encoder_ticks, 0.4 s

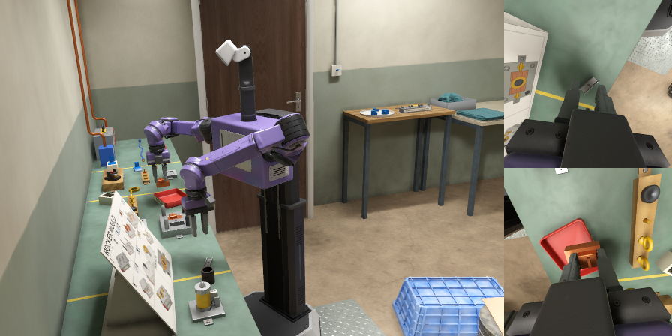R joints 66 83 124 140 -43 -122 31, 353 -273 130, -1 0 -100, 92 -39 -1, 30. L joints 136 46 38 111 -44 -79 -36, 489 238 103, 0 1 -100, -97 24 0, 28. Torso joints 732. Base. Camera 1203 1412 755, -60 -74 -31, -77 64 -4
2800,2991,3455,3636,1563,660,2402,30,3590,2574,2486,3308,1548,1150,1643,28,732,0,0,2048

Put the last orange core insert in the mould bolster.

2901,2661,3339,3524,1561,561,2669,0,3588,2575,2485,3309,1543,1154,1642,28,735,0,0,2048
